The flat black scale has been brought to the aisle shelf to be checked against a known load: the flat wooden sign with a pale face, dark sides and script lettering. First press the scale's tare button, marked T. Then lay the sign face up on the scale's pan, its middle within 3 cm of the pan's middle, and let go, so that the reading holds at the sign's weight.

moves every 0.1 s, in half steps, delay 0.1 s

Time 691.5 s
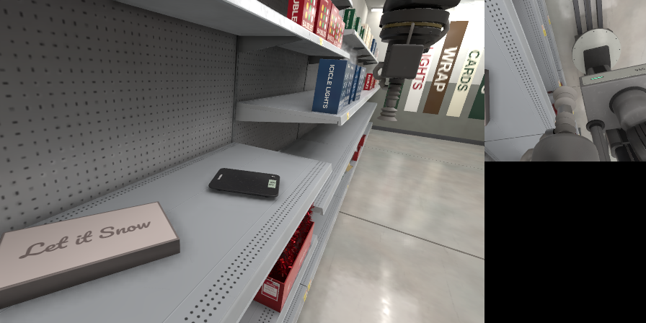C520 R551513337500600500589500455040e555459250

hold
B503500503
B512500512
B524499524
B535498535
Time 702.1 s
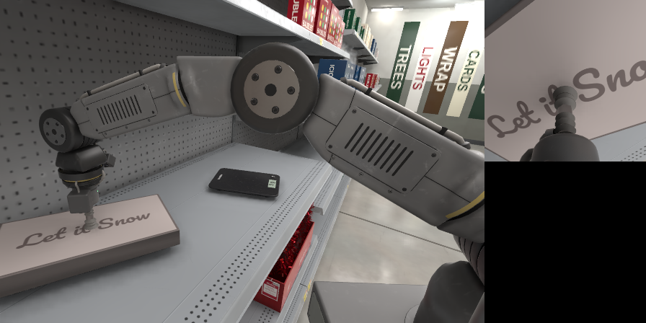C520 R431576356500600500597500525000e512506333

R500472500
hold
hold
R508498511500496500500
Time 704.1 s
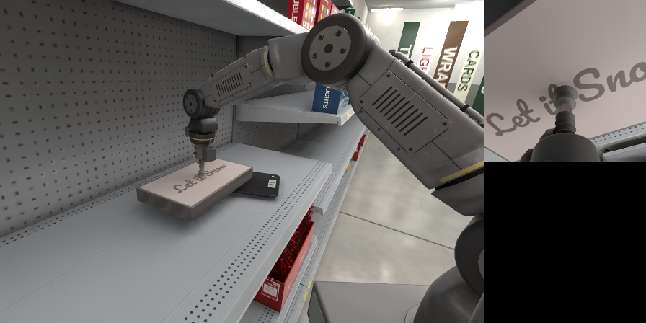C520 R478571414500600500567500574000e539493358

R563498578500478500500
R563500576500480500500
R562502576500480500500
R555504570500480500500
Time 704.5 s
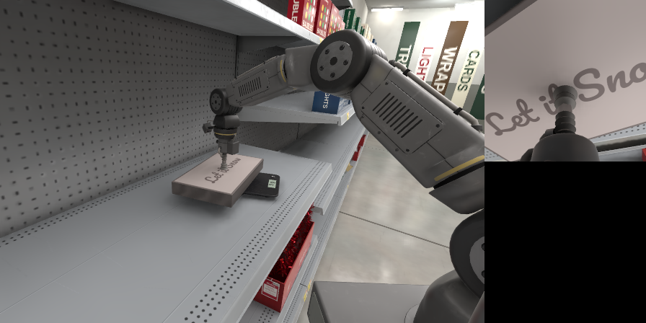C520 R493572431500600500554500584000e546497367

R549506561500482500500
R537506544502486501500
R524504529502492501500
R511500514501496498500
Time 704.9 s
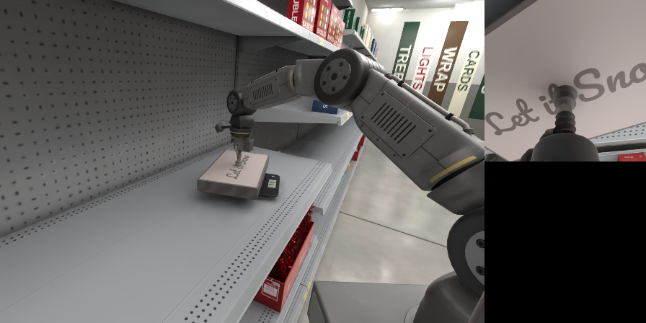C520 R502573443500600500542500591000e550503373

hold
hold
R500496500
hold
R500500500
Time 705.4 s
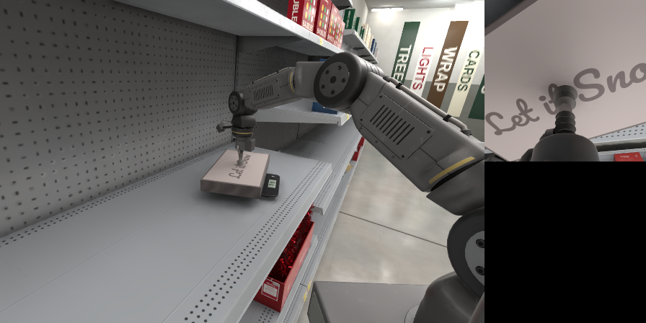C520 R503574445501600500541500591000e550504374

R500512500
R500522500
R500520500
R500512500
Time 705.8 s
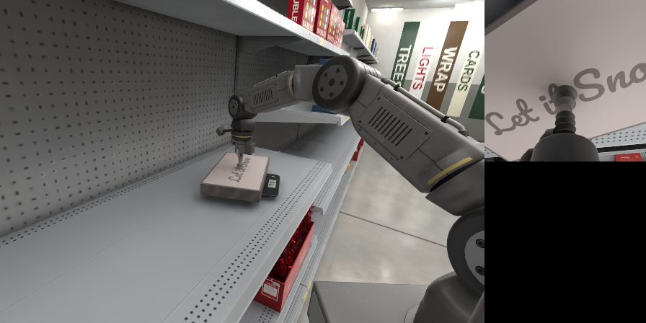C520 R503577445501600500541500591000e550506375

R500506500
hold
hold
R500506500500500500530
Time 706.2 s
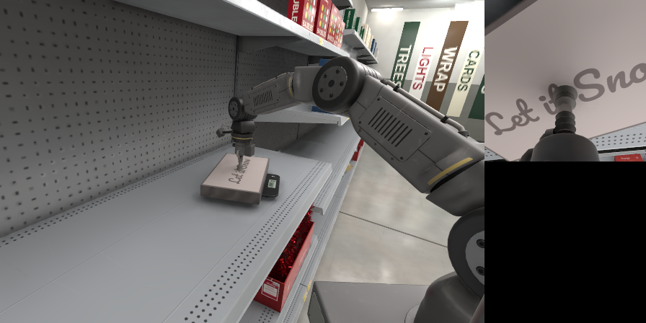C520 R503578445500600500541500591000e550506375

hold
hold
hold
hold
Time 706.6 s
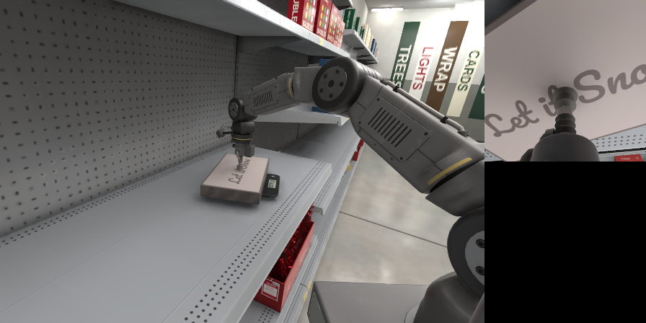C520 R503578445500600500541500591040e550506375

hold
R500494500
R500482500
R504462497
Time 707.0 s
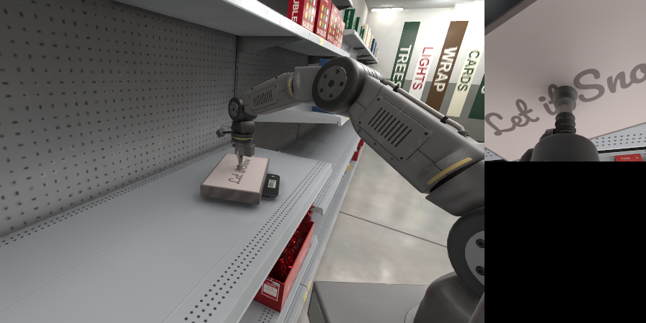C520 R503577445500600500541500591040e550506375

R510440494
R527428486
R550428473
R568438464
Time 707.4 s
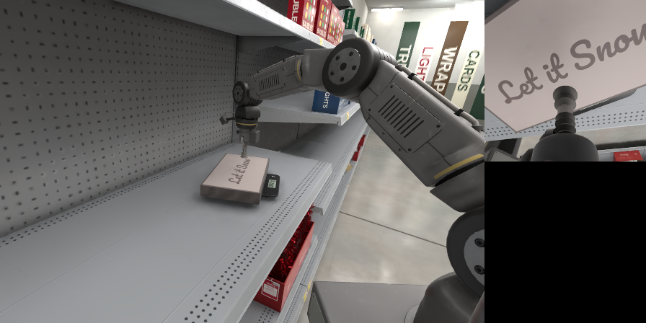C520 R507564442500600500541500591040e553499372

R576452461
R567466465
R550476473
R530486483
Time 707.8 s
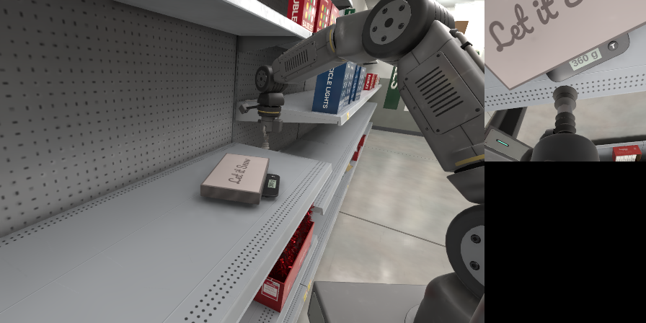C520 R522555434500600501541499591040e564482362

hold
R503500499
hold
hold
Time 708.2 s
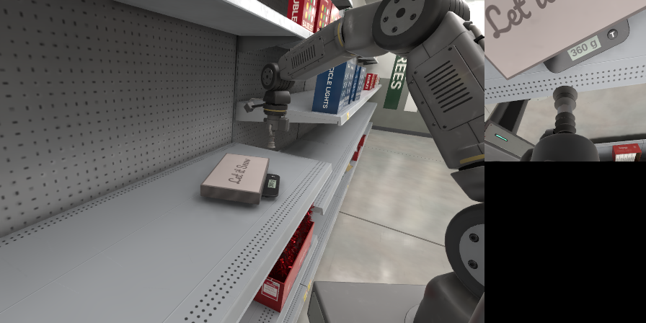C520 R525554432500600500541500591040e566479360

hold
hold
hold
hold
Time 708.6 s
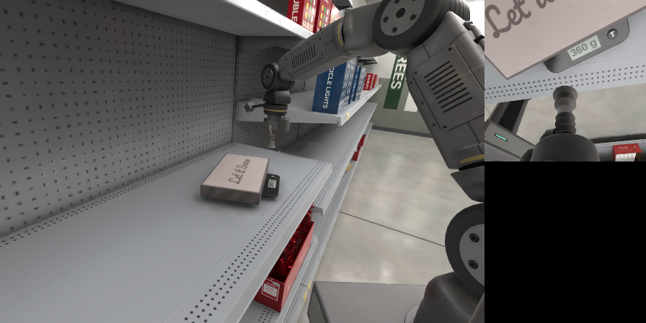C520 R525554433500600500541500591040e566479360

hold
hold
hold
hold
